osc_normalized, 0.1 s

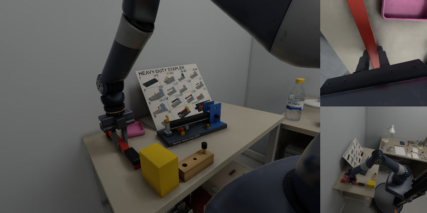R 534 256 26, 0 0 -100, 26 -97 0, 24. Camera 24 268 318, 90 -31 -31, -35 -93 -8

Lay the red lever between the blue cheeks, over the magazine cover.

[0.000, -0.005, 0.087, 0.000, 0.000, 0.000, 1.00]
